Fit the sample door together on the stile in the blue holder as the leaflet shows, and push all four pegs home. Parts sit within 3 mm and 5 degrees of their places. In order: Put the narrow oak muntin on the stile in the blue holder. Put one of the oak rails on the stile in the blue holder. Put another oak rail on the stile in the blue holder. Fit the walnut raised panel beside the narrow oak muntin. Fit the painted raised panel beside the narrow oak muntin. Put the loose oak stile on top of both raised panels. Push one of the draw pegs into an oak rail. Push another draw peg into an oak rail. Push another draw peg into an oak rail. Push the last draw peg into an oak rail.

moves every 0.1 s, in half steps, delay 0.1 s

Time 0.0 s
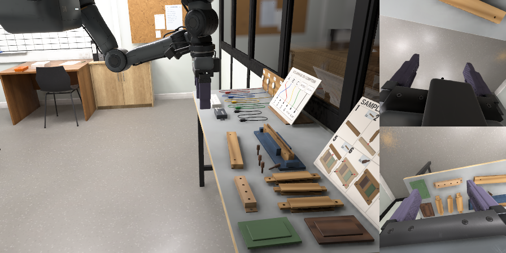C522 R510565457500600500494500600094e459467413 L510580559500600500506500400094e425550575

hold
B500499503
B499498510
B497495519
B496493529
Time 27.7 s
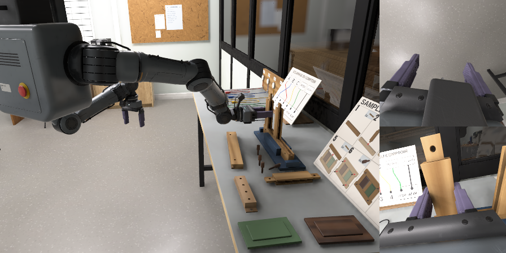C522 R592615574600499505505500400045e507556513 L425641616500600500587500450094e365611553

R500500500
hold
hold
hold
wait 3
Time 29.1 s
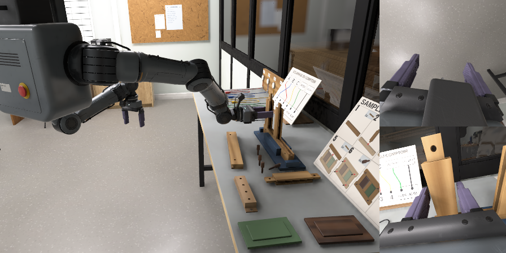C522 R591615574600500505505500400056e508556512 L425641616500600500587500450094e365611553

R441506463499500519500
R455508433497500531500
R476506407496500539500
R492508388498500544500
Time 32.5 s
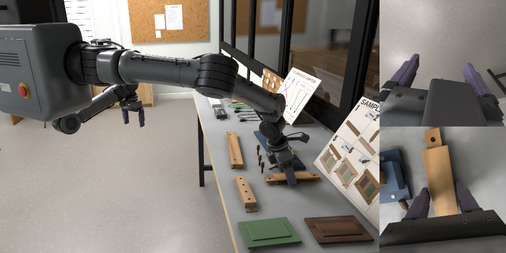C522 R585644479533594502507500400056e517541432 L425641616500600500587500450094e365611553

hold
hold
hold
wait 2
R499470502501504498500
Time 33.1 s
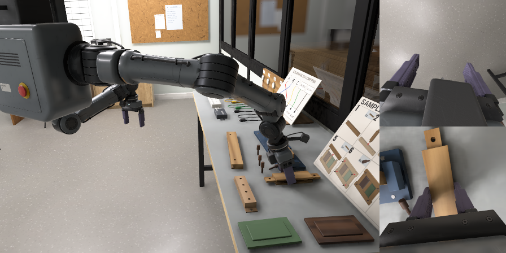C522 R585644479533594502507500400045e517541432 L425641616500600500587500450094e365611553

R500440504503510497500
R504432506511524494500
R505438508517540489500
R506446513522550487500
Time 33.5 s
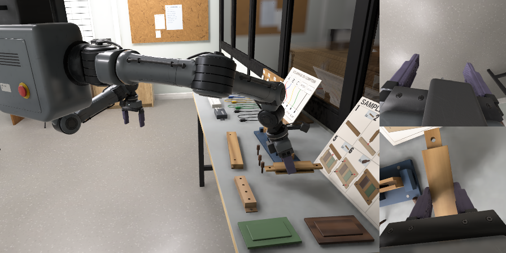C522 R585631480539592503489508401045e514539426 L425641616500600500587500450094e365611553

R507454515527556485500e486504480
R507456520530558484500e489506483
R507456522532558484500
R508458524535556486500
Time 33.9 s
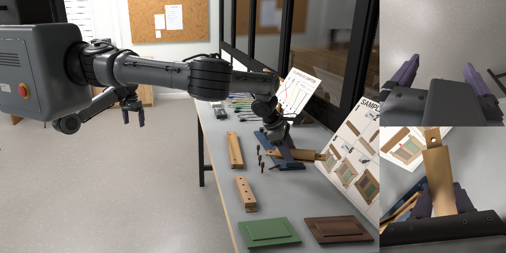C522 R587621484551586503451532419045e512540422 L425641616500600500587500450094e365610553

R508460524538554485500
R507458526538554485500
R506458528540552485500
R509460531542550484500
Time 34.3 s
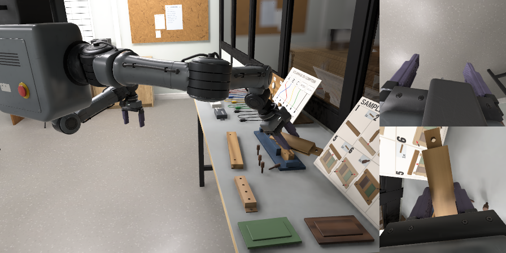C522 R588612490562578504430558458045e512540422 L425641616500600500587500450094e365611553

R509462531544550485500
R508464531546548486500
R508466531546546486500
R508470531549544484500
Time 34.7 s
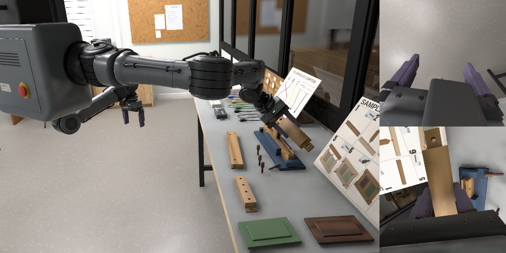C522 R590605496572570505430572502045e513539424 L425641616500600500587500450094e365611553

R508472531551542485500
R506474528553540486500
R506478528553538486500
R505484526555536485500
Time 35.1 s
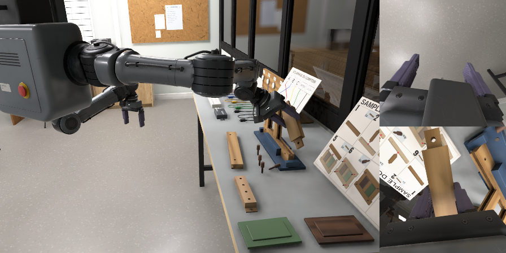C522 R592598503582557505450566556045e515538427 L425641616500600500587500450094e365611553

R505488526557536485500
R506490524557534485500
R505496519557530485500
R504502517559528486500
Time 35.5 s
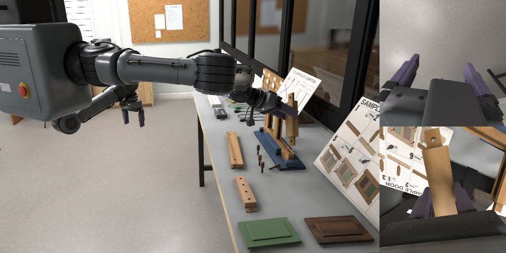C522 R593596509589545506475538589045e516538430 L425641616500600500587500450094e365611553

R502510516558526488500
R501522513549520489500
R503530508536514490500
R501528503519506495500
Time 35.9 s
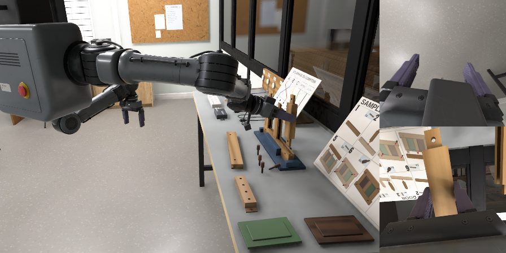C522 R594601511594535506493503600045e517540432 L425641616500600500587500450094e365611553

R499520502508502497500
R499510502
hold
R502500501
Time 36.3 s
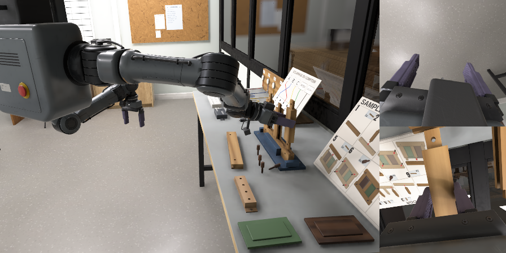C522 R594603511594533506494500600045e518540434 L425641616500600500587500450094e365611553

hold
R500500500
R500504500
R503508499
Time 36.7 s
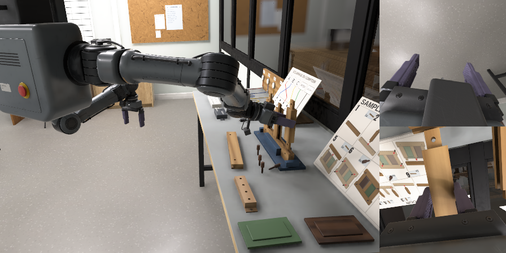C522 R594604511594533506494500600045e518540434 L425641616500600500587500450094e365611553

R503510499
R500508500
R500508500
R500510500
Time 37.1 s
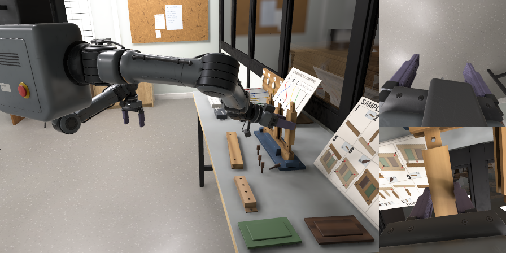C522 R594606511594533506494500600045e518541435 L425641616500600500587500450094e365611553

R502510501
R500510500
R500510500
R500510500
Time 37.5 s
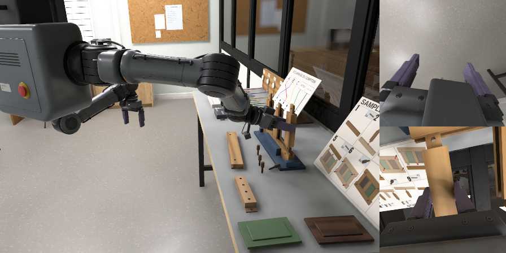C522 R594608511594533506494500600045e519541436 L425641616500600500587500450094e365611553

R500510500
R500510500
R500508500
R500508500
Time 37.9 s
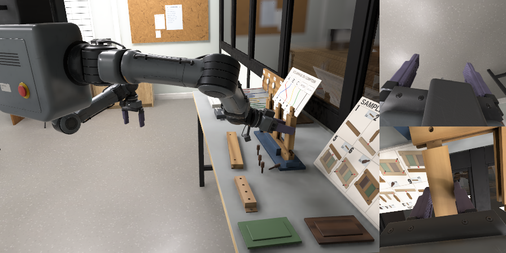C522 R594610511594533506494500600045e519541437 L425641616500600500587500450094e365611553

R500510500
R500510500
R500510500499502502500
R500508500
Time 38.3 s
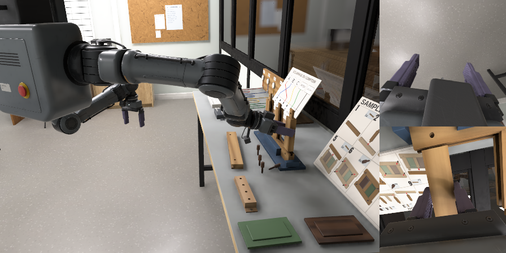C522 R594613511594534506494500600045e519542438 L425641616500600500587500450094e365611553

R502504501500500500500
hold
hold
R500500500
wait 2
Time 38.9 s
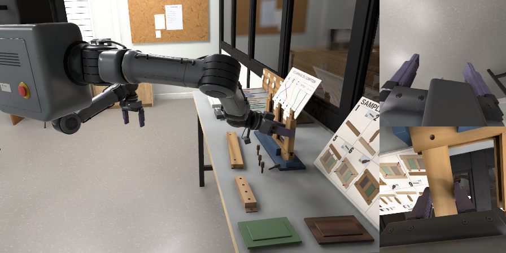C522 R594613511594534505494500600045e520542438 L425641616500600500587500450094e365611553

hold
R500500500500500500512
hold
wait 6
R474492496
